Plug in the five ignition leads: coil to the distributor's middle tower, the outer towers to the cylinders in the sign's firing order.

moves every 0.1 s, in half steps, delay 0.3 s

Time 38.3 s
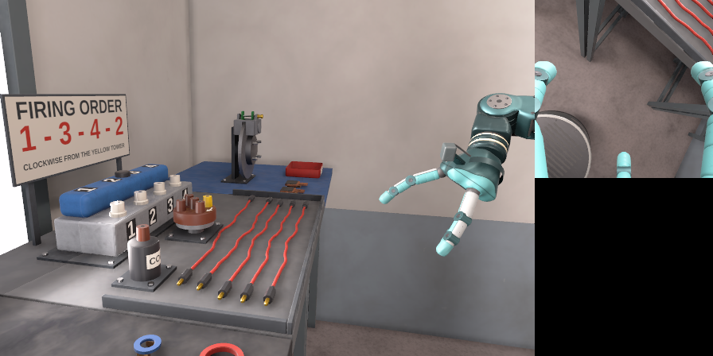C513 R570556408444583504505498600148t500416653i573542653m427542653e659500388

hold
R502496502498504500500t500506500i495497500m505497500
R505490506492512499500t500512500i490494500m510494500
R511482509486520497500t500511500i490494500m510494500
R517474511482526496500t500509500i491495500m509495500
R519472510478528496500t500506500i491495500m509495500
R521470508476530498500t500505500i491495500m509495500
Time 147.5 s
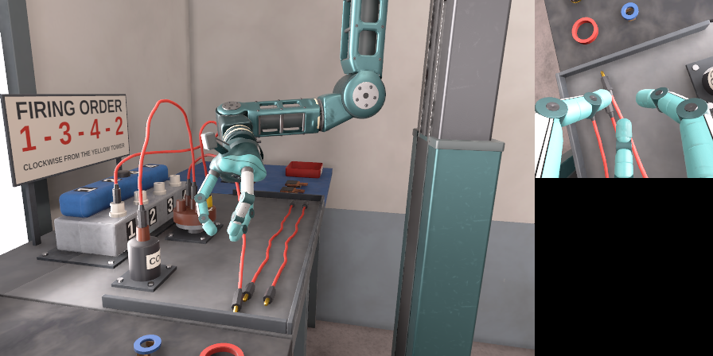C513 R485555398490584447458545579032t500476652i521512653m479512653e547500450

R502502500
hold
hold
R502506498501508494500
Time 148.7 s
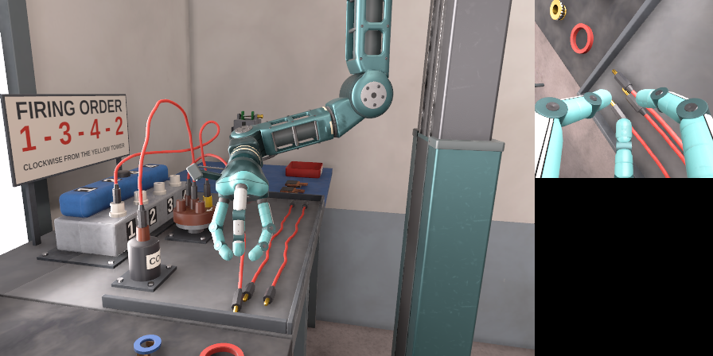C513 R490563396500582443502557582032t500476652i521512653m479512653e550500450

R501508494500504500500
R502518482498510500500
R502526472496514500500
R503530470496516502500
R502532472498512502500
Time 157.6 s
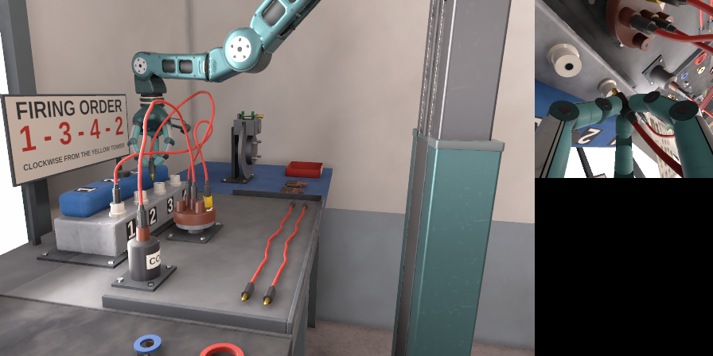C513 R429540468515581443519441422012t500489650i513508651m486508651e486476466

Ri487497494m513496494
Ri487497494m514496493
Ri487497494m514496493
Ri487497494m514496493
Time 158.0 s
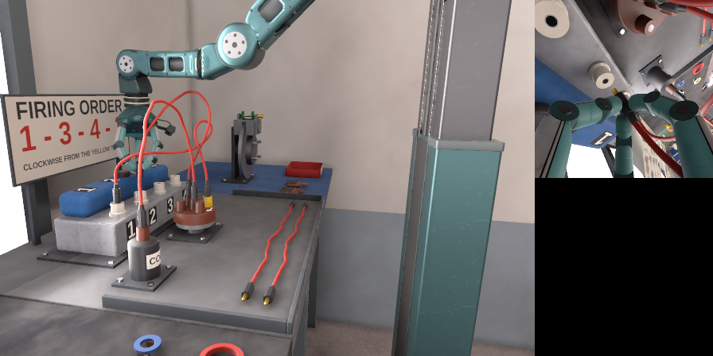C513 R427542462517582445526442423012t500489650i513508651m486508651e485476464

R500506500i487497494m514496493
R500514502502500500500i487497494m514496493
R498518504i487497494m514496493
R498516502502500500500i487497494m514496493
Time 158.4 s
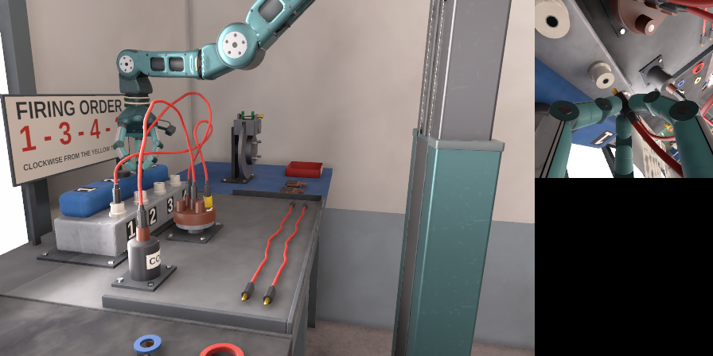C513 R427542462517582445526442423012t500489650i513508651m486508651e485476464

R498514502i487497494m514496493
R500512500i487497494m514496493
R500510500i487497494m514496494
R502508500i487497494m514496494
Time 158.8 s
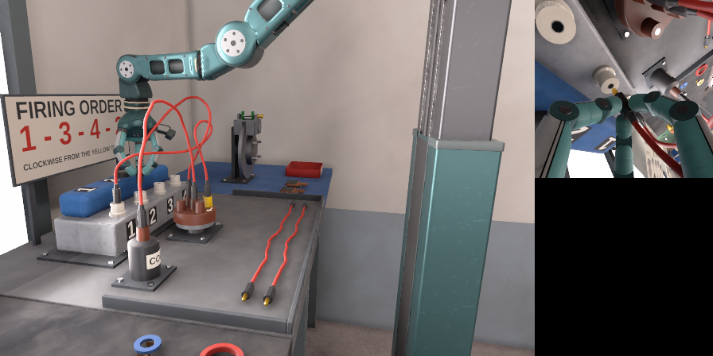C513 R427545463517582446526443422012t500489650i513508651m486508651e484474464

R500504500506500502500i487497494m514496493
R500502498516500505500i487497494m514496493
R502500496523500508500t500504498i490494495m511493494
R502500496525500508500
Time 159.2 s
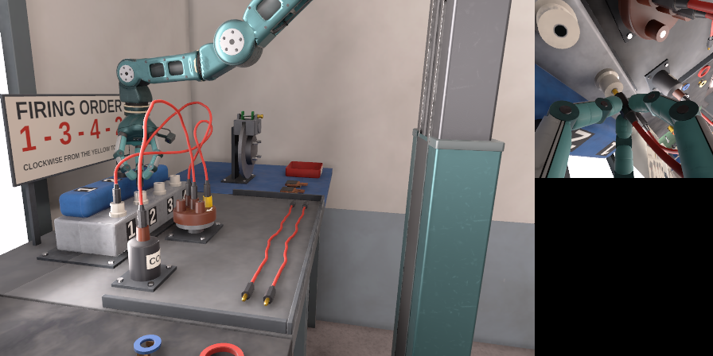C513 R426547463517583446526444422012t500489650i513508651m486508651e484475464

R500500496520500506500
hold
hold
R500502502
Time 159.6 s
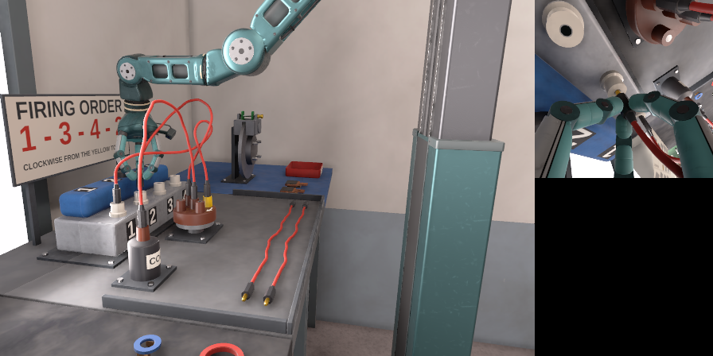C513 R427547463512591459529458414011t500490649i513508651m486508651e490480459

hold
Rt500504498i488493494m513493494
Rt500509495i481489489m519489489
R500504498t500510494i480488487m521488487
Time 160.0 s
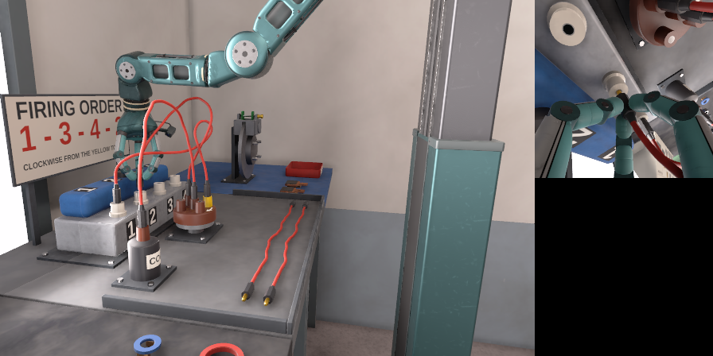C513 R427547463512591461529459413011t500490649i513508651m486508651e490481459

R500508498t500510494i479488487m522488486
R500512500
R500516500
R500518500
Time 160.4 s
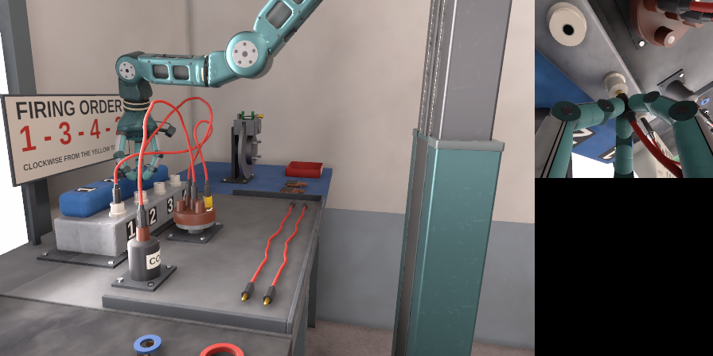C513 R427547463511591461529460413009t500492648i513507651m486508651e490480459

R500518498
hold
hold
R500506500
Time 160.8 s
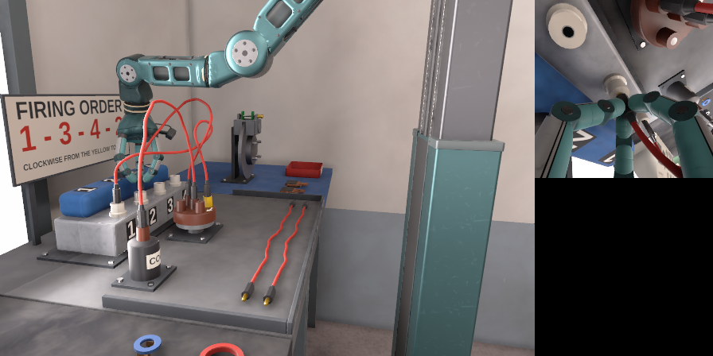C513 R426548463511591461529459413009t500492648i513507651m487508651e489480459

R500502500t500512493i475486483m526485483
R500500500t500506496i482490489m519489488
R500498500t500494501i496498497m505497497
Rt500486504i506504501m495503501
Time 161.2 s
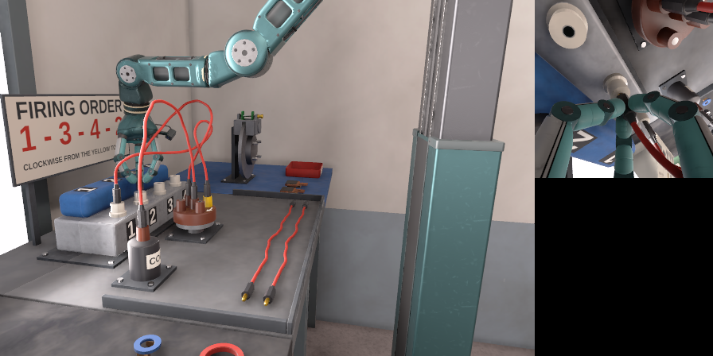C513 R426548463511591461529459413009t500492648i513507651m487508651e489480459

R500496500504500500500t500485504i508504501m493504501
R501484492514500503500i508504502m493504501
R501474484521500508500t500501501i500500501m501499501
R503482486518500506500t500508500i493496500m505497500
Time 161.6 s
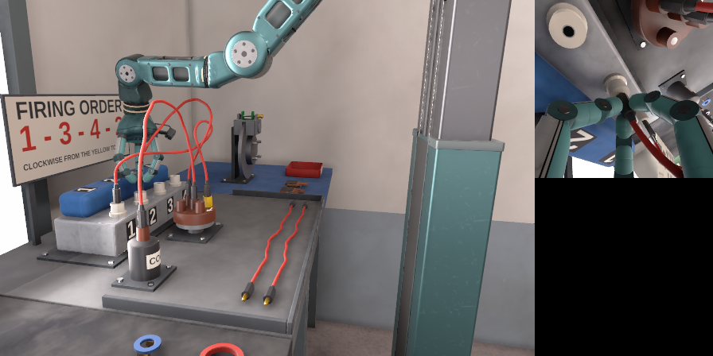C513 R427548463512592461529460413019t500483651i516509651m484509652e490481458

Rt500506500i495497500m504497500
Rt500510495i486492493m514492493
R500504502t500502500i499499500m502499500
Rt500503499i497498498m503498498
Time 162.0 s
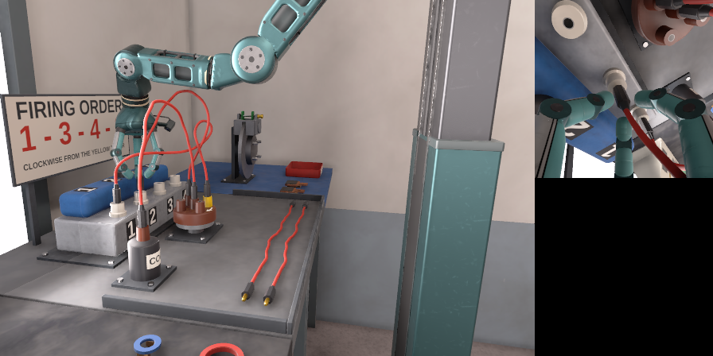C513 R427545461508596472530471409020t500482652i516509652m484509653e493483454

R500504500t500513494i484491490m515491490
R500504498t500524484i470483476m529483476
R500504498t500526482i468481472m532482472
R500510500t500527481i467481470m532481470
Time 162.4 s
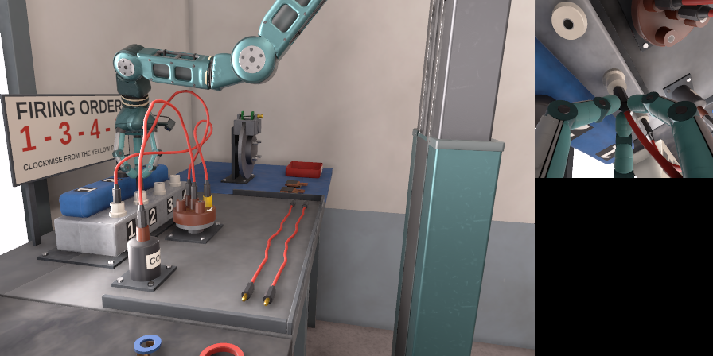C513 R427545461509596472530471409009t500487651i511507650m489506650e493483454

R500520500t500525481i464479464m535480464
R500526500t500527479i462478460m538478460
R502532498
R502536496
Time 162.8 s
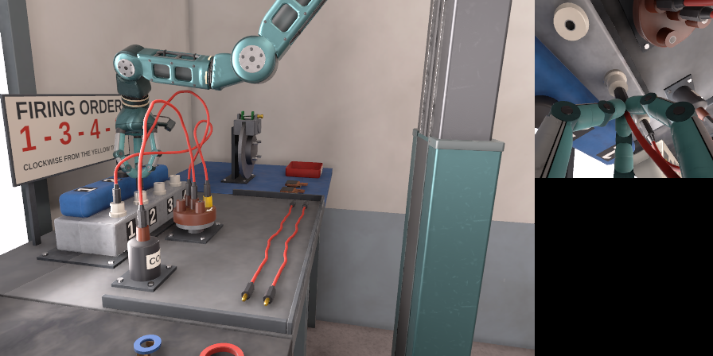C513 R426545462508596473530471409003t500493647i510505650m491505649e492483455

R500536498
R500538498
R500540498
hold
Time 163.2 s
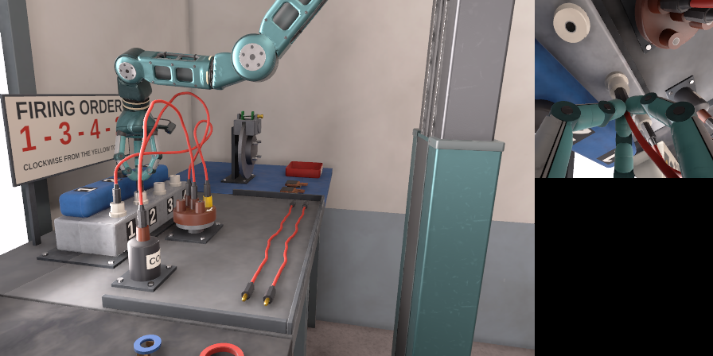C513 R427547462508596473531472409003t500493647i510506650m491505649e492482455

hold
R500520500t500523484i465480467m534480468
R500502500t500518488i470483475m529483475
R500498500t500513493i476486483m523487483
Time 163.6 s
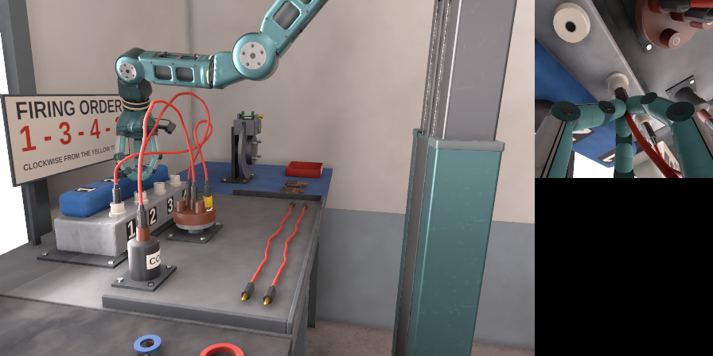C513 R427547462507596472531471409003t500493647i510506650m491505649e491482455

R500496500t500510495i480488486m519489487
R500494500t500504498i487492491m513493492
Rt500493502i500500499m500500499
Rt500485504i510506502m490506502
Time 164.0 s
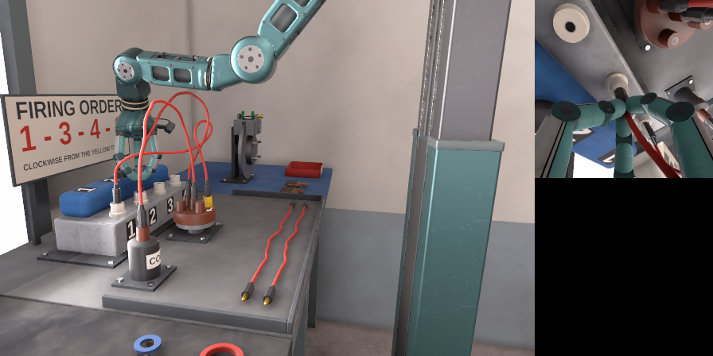C513 R426547462509596472530471409003t500493648i510506650m491505650e493483455

R500496502t500483504i511507502m488507502
Rt500488503i511507502
Rt500496501i505503501m496503501
Ri501501500
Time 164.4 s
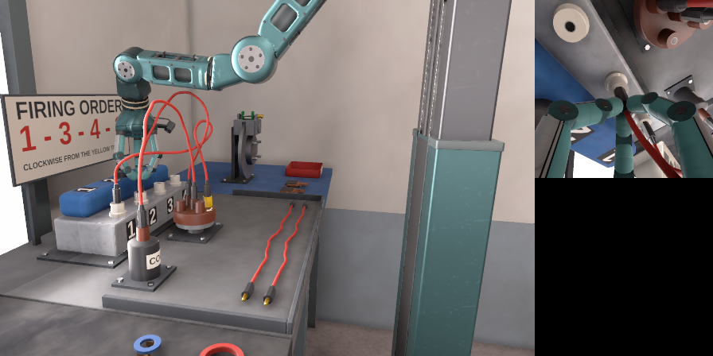C513 R426546462509596472530471409017t500483651i514508651m486508651e493483455

R500500500t500501500
R498496504498500500500
R495490512496500500500
R491474529488500497500
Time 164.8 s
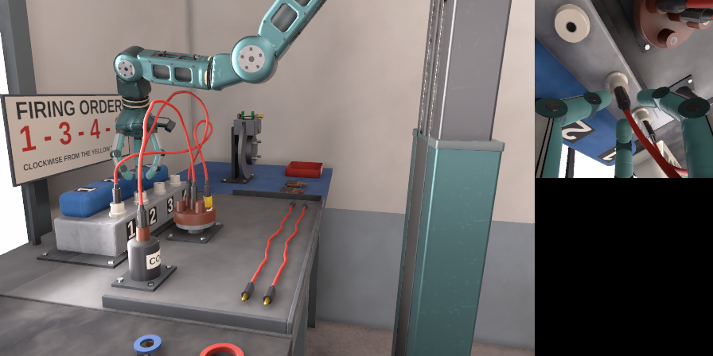C513 R427546462509596472530471409033t500476652i522512652m479512652e493483455

R488460547484502495500
R495462560492502495500
R510476567508504499500
R536492573522508500500
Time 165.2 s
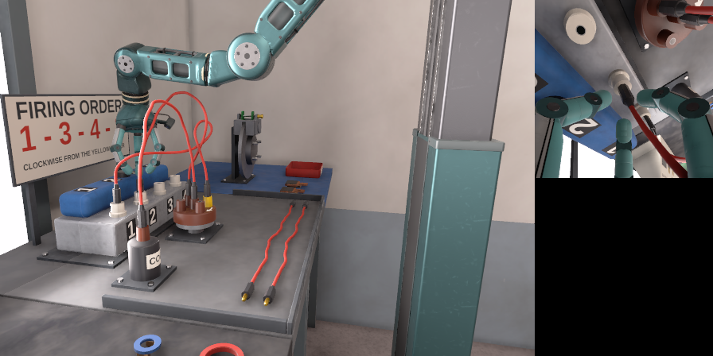C513 R425541467510593465529464411032t500476652i521512652m479512652e489480460

R558502577528512500500
R582508577532514501500
R596512574534516501500
R607518563534516501500
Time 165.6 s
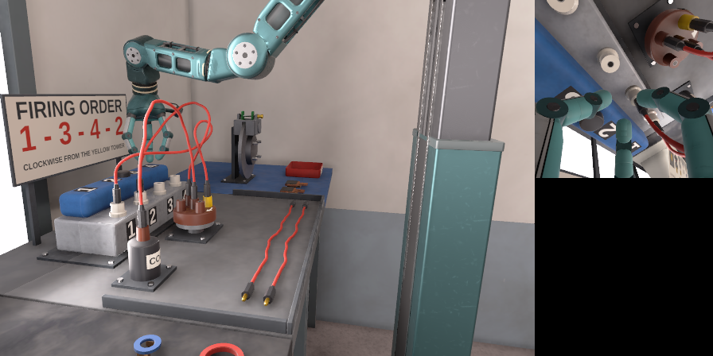C513 R431538483509597476524474406032t500476652i521512652m479512652e494483463

R612520552534516501500
R617524540534518501500
R620526530536518501500
R621528520536518499500
